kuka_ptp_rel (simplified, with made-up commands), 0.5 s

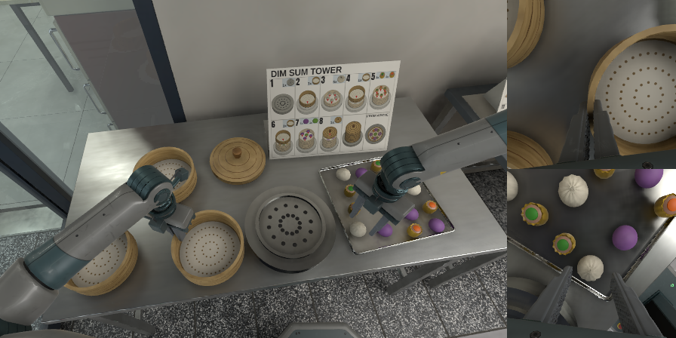R joints 117 18 -119 124 -78 60 -32, 453 -44 67, 0 0 -100, -79 -62 0, 57. L joints 92 84 -93 125 89 -89 21, 426 471 51, 0 0 -100, -34 -94 0, 6. Torso joints 581. Base. Camera 122 256 802, 57 1 -82, 0 -100 -1

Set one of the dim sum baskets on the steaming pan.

R: PTP_REL {A1 0.01, A2 0.02, A3 0.02, A4 -0.04, A5 0.07, A6 0.03, A7 -0.07}
L: PTP_REL {A1 5.77, A2 -4.01, A3 6.68, A4 4.81, A5 9.30, A6 -8.75, A7 10.76}
L: GRIP(0.3)
